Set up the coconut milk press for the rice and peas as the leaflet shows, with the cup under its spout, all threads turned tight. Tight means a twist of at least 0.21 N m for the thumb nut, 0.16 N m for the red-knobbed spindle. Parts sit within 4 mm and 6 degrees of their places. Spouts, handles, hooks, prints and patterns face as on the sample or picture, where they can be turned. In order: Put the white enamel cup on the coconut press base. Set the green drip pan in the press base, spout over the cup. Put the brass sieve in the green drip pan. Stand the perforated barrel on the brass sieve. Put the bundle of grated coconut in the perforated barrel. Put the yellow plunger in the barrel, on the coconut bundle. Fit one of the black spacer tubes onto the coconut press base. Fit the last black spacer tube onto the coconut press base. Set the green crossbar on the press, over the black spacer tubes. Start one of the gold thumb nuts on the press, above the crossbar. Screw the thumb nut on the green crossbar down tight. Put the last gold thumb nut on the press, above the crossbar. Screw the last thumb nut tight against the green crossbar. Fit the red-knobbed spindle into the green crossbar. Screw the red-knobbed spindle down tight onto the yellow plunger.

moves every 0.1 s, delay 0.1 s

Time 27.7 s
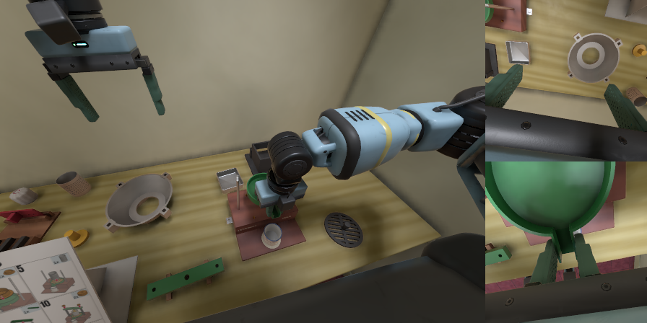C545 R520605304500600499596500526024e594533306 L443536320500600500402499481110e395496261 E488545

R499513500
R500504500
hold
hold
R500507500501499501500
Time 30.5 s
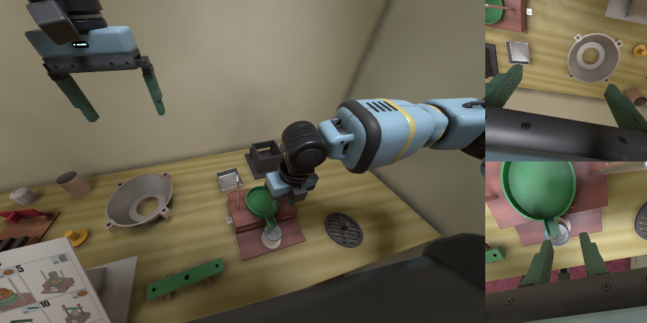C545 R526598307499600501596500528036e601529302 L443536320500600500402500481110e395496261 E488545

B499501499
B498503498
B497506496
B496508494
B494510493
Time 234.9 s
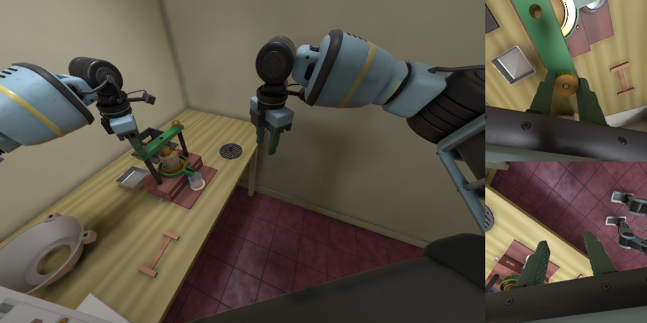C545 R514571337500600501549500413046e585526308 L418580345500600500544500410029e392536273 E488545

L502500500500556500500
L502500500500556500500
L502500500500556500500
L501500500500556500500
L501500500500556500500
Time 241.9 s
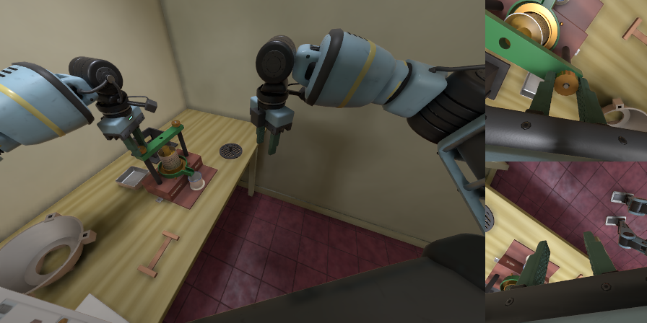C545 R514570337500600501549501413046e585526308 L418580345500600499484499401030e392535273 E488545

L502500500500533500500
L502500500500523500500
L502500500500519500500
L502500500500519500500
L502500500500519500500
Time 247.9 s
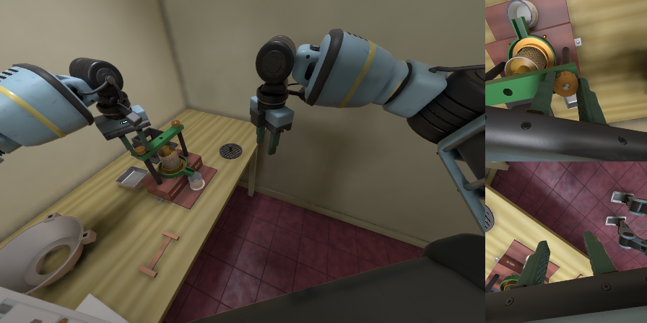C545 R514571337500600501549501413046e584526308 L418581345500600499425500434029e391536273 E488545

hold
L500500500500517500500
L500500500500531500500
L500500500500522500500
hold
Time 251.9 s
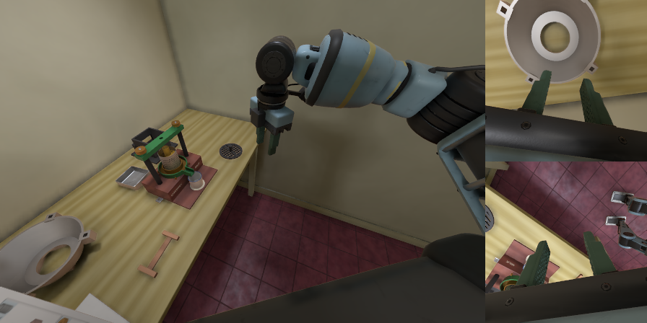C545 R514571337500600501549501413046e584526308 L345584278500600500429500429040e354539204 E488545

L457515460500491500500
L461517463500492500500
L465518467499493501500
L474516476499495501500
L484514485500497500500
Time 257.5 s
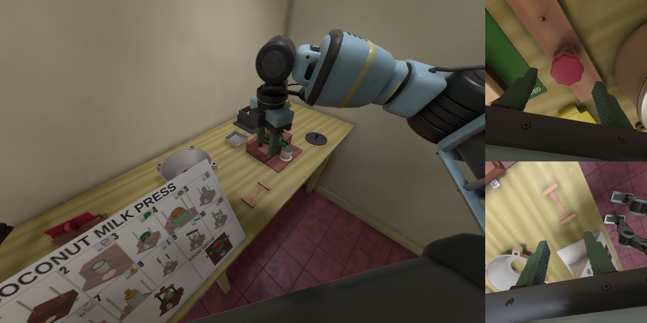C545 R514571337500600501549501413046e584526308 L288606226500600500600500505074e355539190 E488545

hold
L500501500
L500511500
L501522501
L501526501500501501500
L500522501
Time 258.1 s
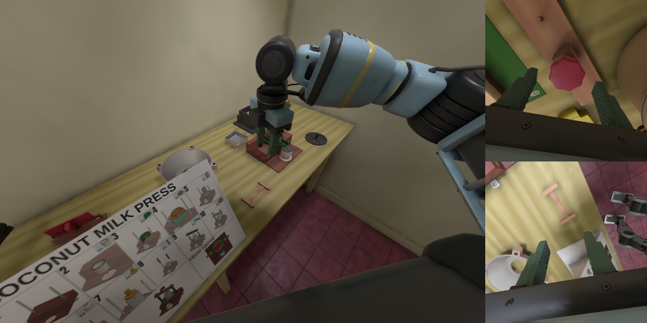C545 R514571337500600501549501413046e584526308 L289611227500600500600500504074e355540191 E488545

L500512500500500500500
L500504500
hold
L500500500500500500470
hold
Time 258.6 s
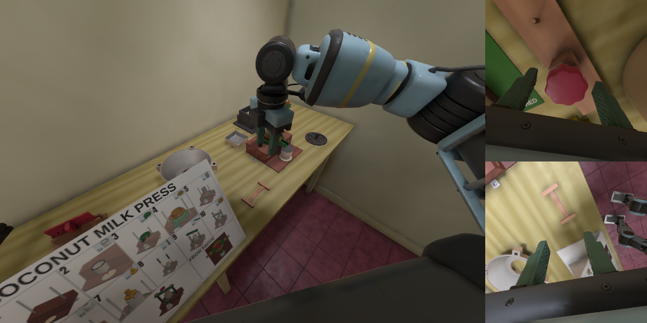C545 R514571337500600501549501413046e584526308 L289617227500600499600500504074e355542193 E488545

hold
hold
hold
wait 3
L500486500
L501471502
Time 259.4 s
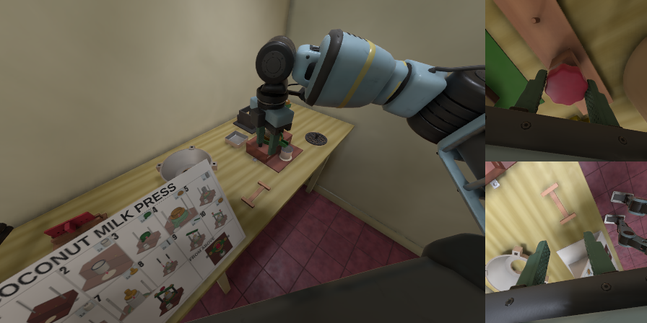C545 R514571337500600501549501413046e584526308 L289617227500600499600500504050e355542193 E488545

L506458508
L512450517
L518447527
L523450535
L527455540500500499500
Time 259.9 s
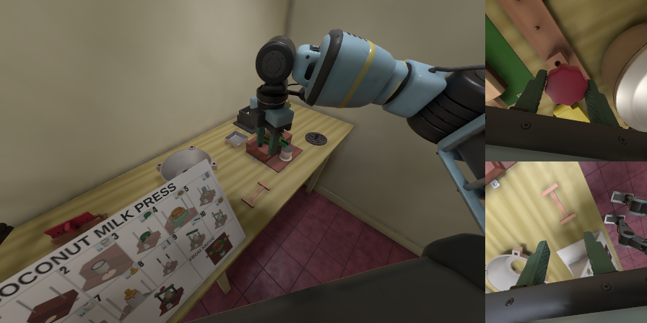C545 R514571337500600501549501413046e584526308 L293594234499600500600501504050e356537188 E488545

L531461544
L536474548
L541487551
L544495552
L546498551
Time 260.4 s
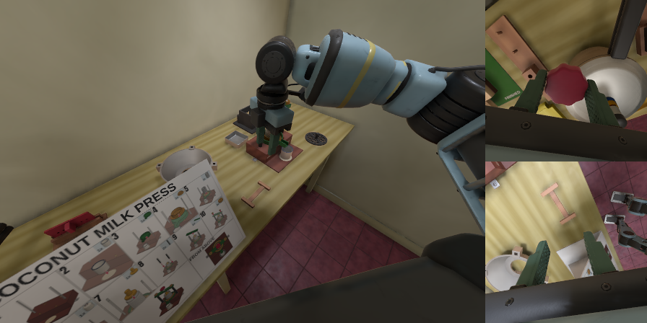C545 R514571337500600501549500413046e584526308 L312576259499600500600501504050e354538196 E488545

L548499549e499503526
L549500547
L551499545
L552500543
L553500541
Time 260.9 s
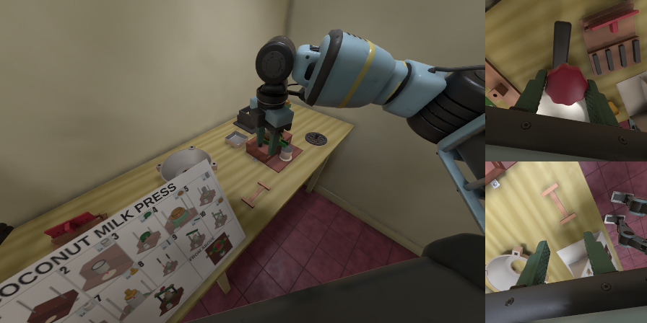C545 R514571337500600501549501413046e584526308 L339576285500600500600500504050e355541212 E488545

L555499540
L556499538e510501539
L557500536
L555503532
L550508527e513497531
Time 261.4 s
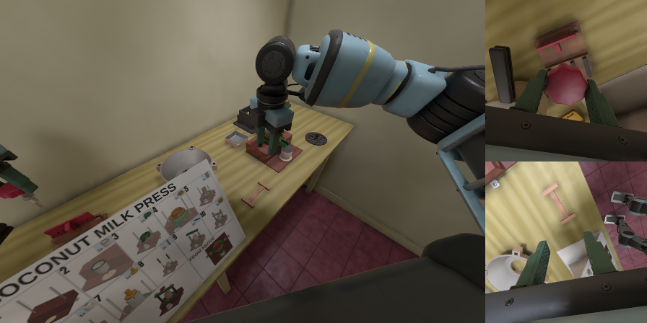C545 R514571337500600501549500413046e584526308 L370575307500600500600500504050e360543233 E488545

L537511520
L524510513
L512507506
hold
hold
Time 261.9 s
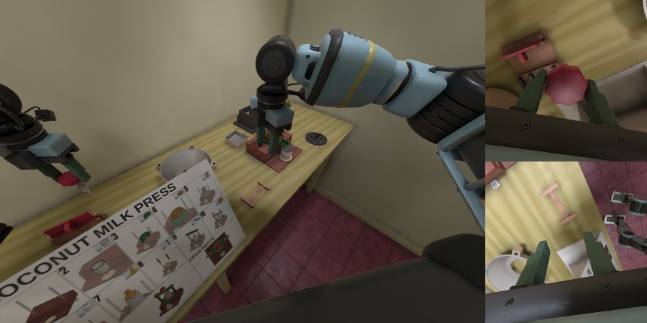C545 R514571337500600501549501413046e584526308 L388580316500600500600500504050e365543245 E488545

hold
B501499499
B504495495
B509490490
B513485486
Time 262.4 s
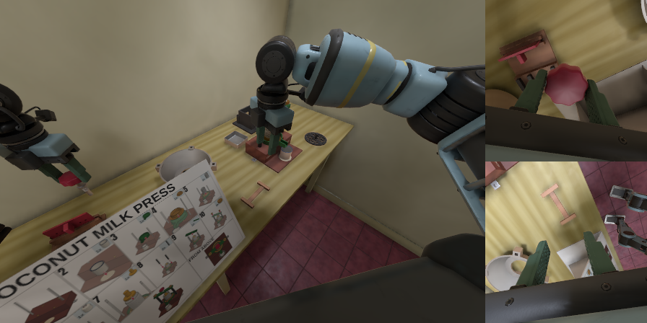C544 R514570337500600501549501413046e585526309 L388580316500600500600500504050e365543245 E488545

B517480481
B521476477
B524472473
B526469471
B528466468
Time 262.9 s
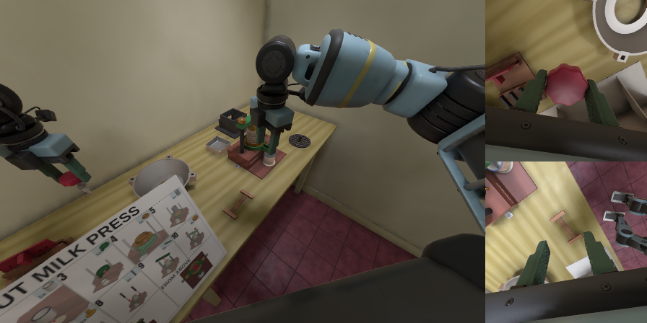C545 R514570337500600501549501413046e585526309 L388580316500600500600500504050e365543245 E488545

B530464466
B530463465
B530463465
B530464465
B530465467
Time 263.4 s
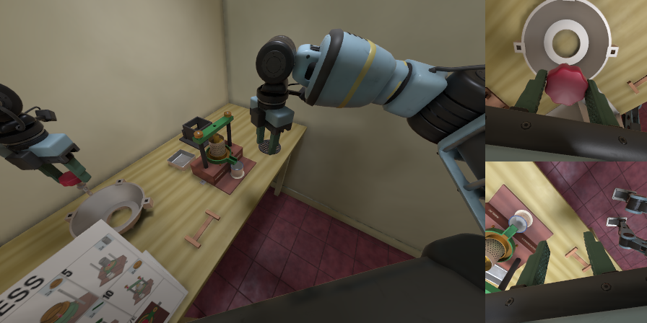C545 R514571337500600501549501413046e585526308 L388580316500600500600500504050e365543244 E488545

B528467469
B525470471
B523473474
B520477478
B516481482
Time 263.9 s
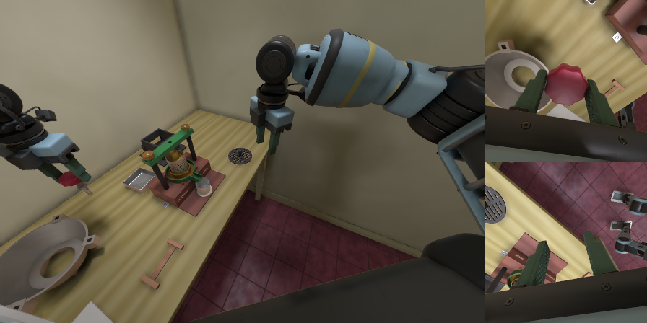C545 R514571337500600501549501413046e584526308 L388580316500600500600500504050e365543244 E488545

B512486486
B508491491
hold
hold
hold
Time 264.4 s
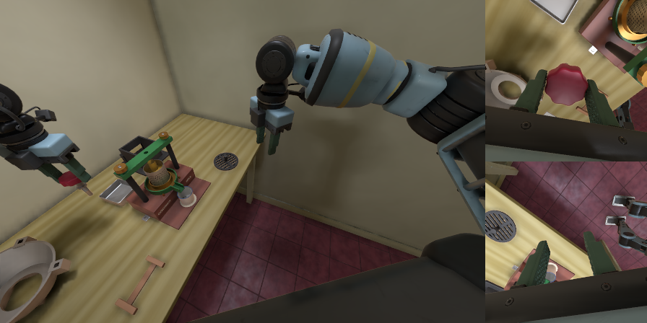C545 R514571337500600500549500413046e584526308 L388580316500600500600500504050e364543244 E488545

hold
hold
L501491505500494500500
L501481511500487500500e506487511
L502475519500477500500e511478519
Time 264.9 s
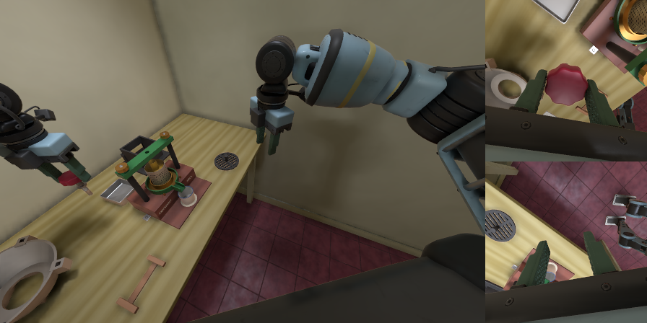C545 R514571337500600501549500413046e584526308 L388578317500600500600500508050e365543245 E488545

L504474526500468500500e515475521
L507476530500464500500e520478526
L510478531500462500500e523479526
L513479529500460500500e525478525
L516477528501459500500
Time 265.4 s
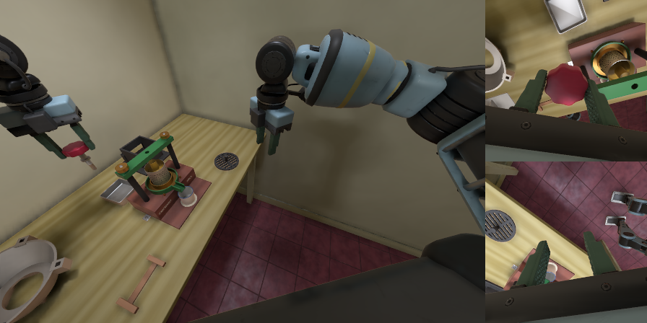C545 R514571337500600501549500413046e584526308 L391565331501600499578500562050e375530258 E488545

L520479526501459501500
L523482523500460500500
L527486520500459500500
L530493516500458500500
L532497512500458500500
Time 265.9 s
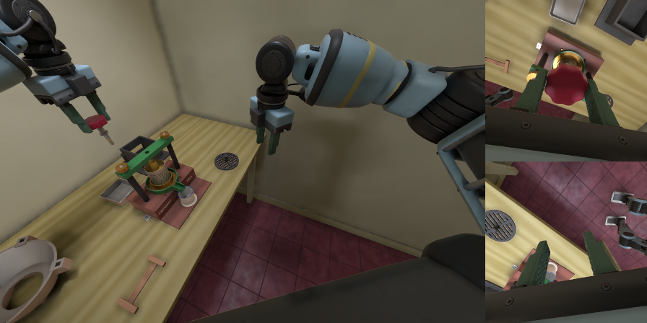C545 R514571337500600501549500413046e584526308 L403555344500600500512500599050e391522271 E488545

L532500508500458500500
L531506505500460499500
L529512502499465499500
L522515501499475500500
L514516500500484500500
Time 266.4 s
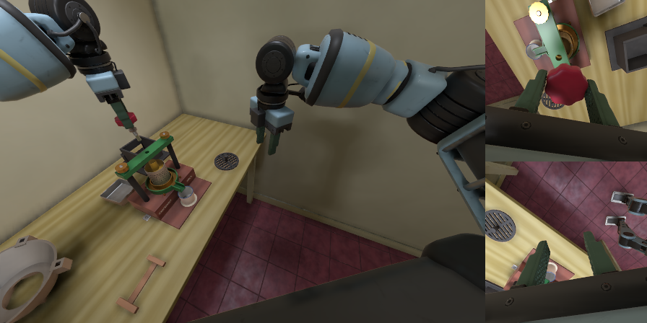C545 R514571337500600501549501413046e584526308 L420557348500600500440500580050e400523276 E488545

L507510500500492499500
L501503500
hold
hold
hold
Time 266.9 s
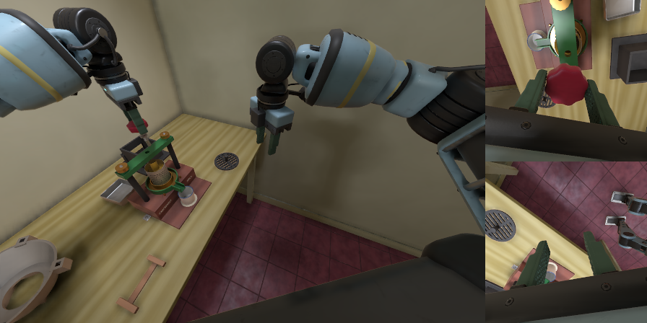C545 R514571337500600501549501413046e584526308 L424562348501600500429501570050e400525277 E488545

hold
L500500499
hold
L499500499
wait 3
L499500499500500501500
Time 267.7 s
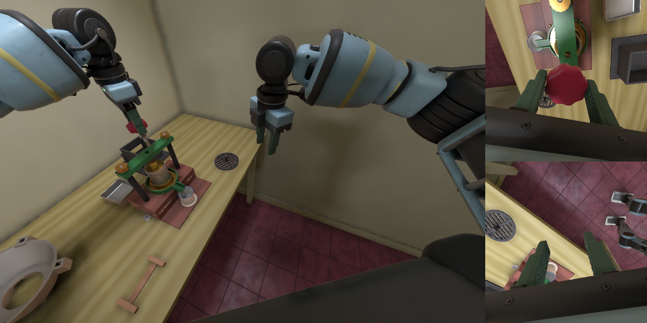C545 R514571337500600501549501413046e584526308 L424562348501600500429501570050e400525277 E488545

L498501498499500502500
L497502497498500502500
L497503497498500502500
L497505498
L498506498498500502500
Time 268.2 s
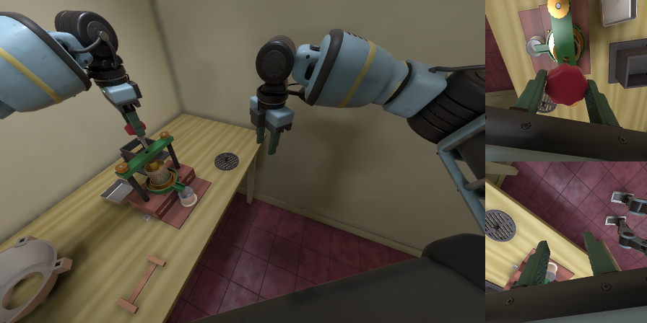C545 R514571337500600501549501413046e584526308 L422563347498600497429500570050e399525277 E488545

L499505499
L500505500499500501500
L500505499499499501500
L500505499499500501500
L500505500499500501500
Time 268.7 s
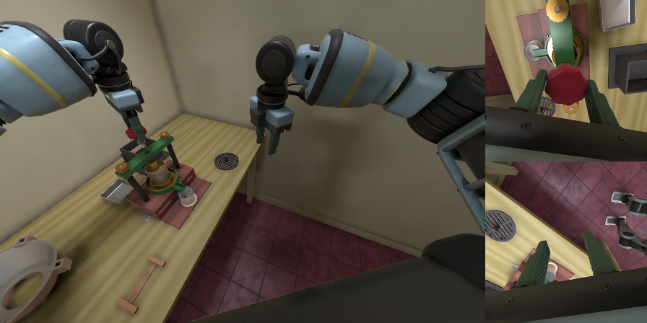C545 R514571337500600501549501413046e584526308 L422566346495600495428500570050e400527277 E488545

L500506500
L500506500
L500505500
L500505500
L500506500
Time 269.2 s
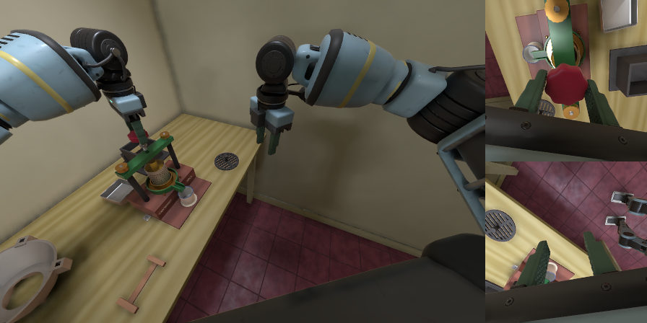C545 R514571337500600501549501413046e584526308 L422569346495600494428500570050e400528277 E488545

L500506500
L500505500
L500505500
L500505500
L500505500
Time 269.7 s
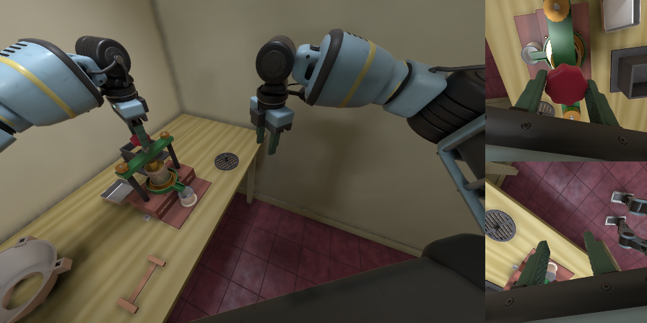C545 R514571337500600501549501413046e584526308 L422572346495600494429500570050e399530277 E488545

L500505500
L500504500
L500500500
hold
hold
hold
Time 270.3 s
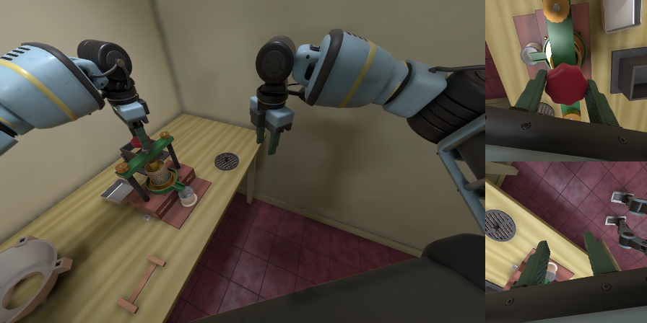C545 R514571337500600501549501413046e584526308 L422573346494600494428500570050e399531277 E488545

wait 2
L500499500500525500500
L500499500500549500500
L500499500500557500500
L500499500500557500500
L500499499500558500500
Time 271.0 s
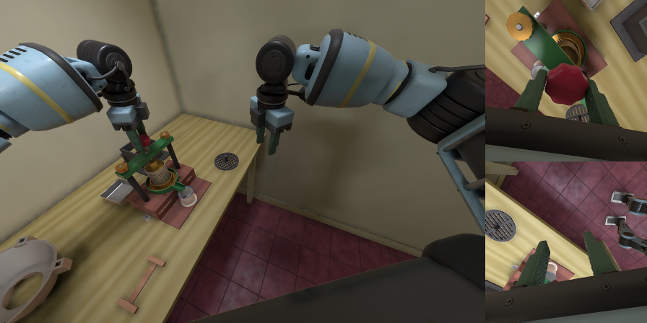C545 R514571337500600501549501413046e584526308 L422574346492600499490500599050e397531276 E488545

L500499499500557500500
L500499499500557500500
L500499499500558500500
L500499499500558500500
L499499499500557500500
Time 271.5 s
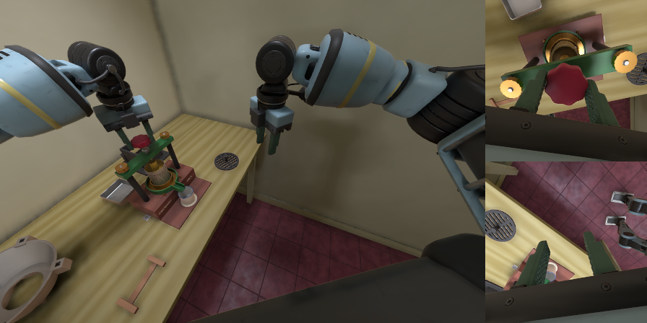C545 R514571337500600501549501413046e584526308 L422574346495600506584500554050e392531273 E488545

L499499499500556500500
L499499499500555500500
L499499499500555500500
L499499499500555500500
L498499499500555500500
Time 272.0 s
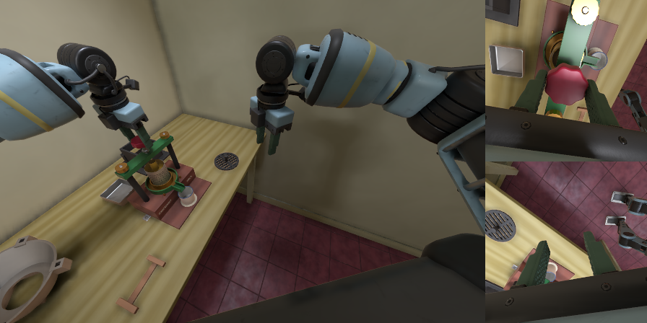C545 R514571337500600501549500413046e584526308 L422574346503600507588500453050e390533272 E488545

L498499499500555501500
L498499500500554501500
L498499500500555501500
L498499500500555501500
L498499500500555501500
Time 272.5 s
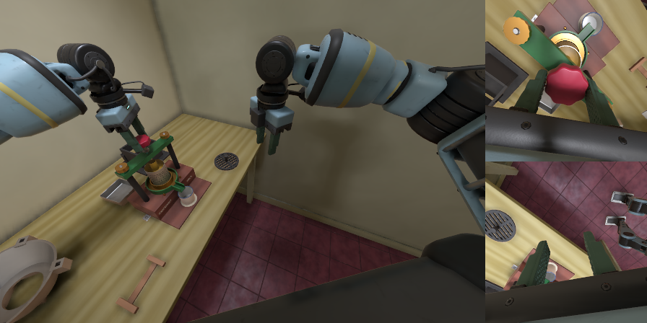C545 R514571337500600501549501413046e584526308 L422574346508600500502500400050e392533273 E488545

L498499500500554501500
L499499500500554500500
L499499501500555500500
L499499501500555500500
L499499501500555500500
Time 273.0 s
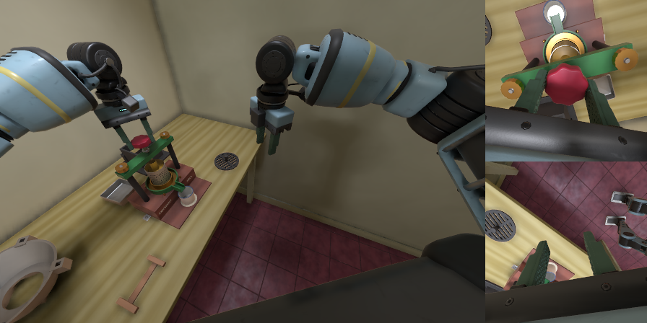C545 R514571337500600501549501413046e584526308 L422574346504600493415500448050e397533277 E488545

L499499501500556500500
L499499501501548500500
L499499501501526500500
hold
hold
